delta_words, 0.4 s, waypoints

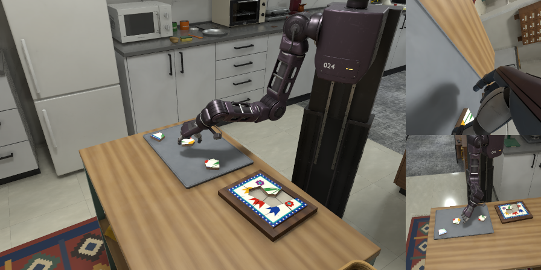R -64 627 1028, -7 88 47, -99 0 -15, 44, tips 13 0 104, 13 78 105, 6 37 62, -9 33 56, -18 33 50. Base. Camera 683, -1 50 87, 100 2 0

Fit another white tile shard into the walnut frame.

R left 12 down 10 away 61 tipaway 1 cw 17 close 1t500500500i500500500m500500500r500500500l500500500 B500500500
